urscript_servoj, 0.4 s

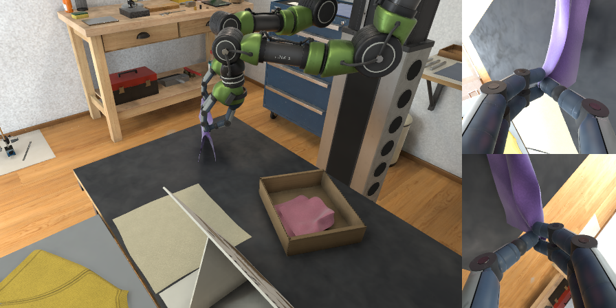R joints 4 -22 116 3 -101 25, 368 -264 139, 47 -25 -85, 75 -39 53, 0, tips 0 -9 145, 12 1 146, -12 -1 146. L joints -41 7 87 2 -103 13, 459 -88 140, 47 -25 -85, -75 39 -53, 0, tips 0 10 145, 12 -1 146, -12 0 146. Torso joints 820. Base. Camera 826 645 617, -43 -70 -58, -86 51 1
servoj([0.0621, -0.3897, 2.0279, 0.0527, -1.7674, 0.4302]) # right
rq_move(255) # right
set_thumb([0.000, -0.009, 0.145]) # right
set_index([0.012, 0.001, 0.146]) # right
set_middle([-0.012, -0.001, 0.146]) # right
servoj([-0.7121, 0.1306, 1.5245, 0.0317, -1.7890, 0.2331]) # left
rq_move(255) # left
set_thumb([0.000, 0.010, 0.145]) # left
set_index([0.012, -0.001, 0.146]) # left
set_middle([-0.012, 0.000, 0.146]) # left
set_torso([0.820])
set_base([0.000, 0.000, 0.0000])

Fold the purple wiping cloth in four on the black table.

servoj([-0.0082, -0.4017, 2.0563, 0.0680, -1.7409, 0.6220]) # right
set_thumb([0.000, 0.009, 0.135]) # right
set_index([0.012, -0.013, 0.139]) # right
set_middle([-0.012, -0.014, 0.139]) # right
servoj([-0.6748, 0.1563, 1.5111, 0.0020, -1.7685, 0.0649]) # left
rq_move(254) # left
set_thumb([0.000, -0.008, 0.136]) # left
set_index([0.012, 0.012, 0.139]) # left
set_middle([-0.012, 0.014, 0.139]) # left
set_base([0.000, 0.000, -0.0001])
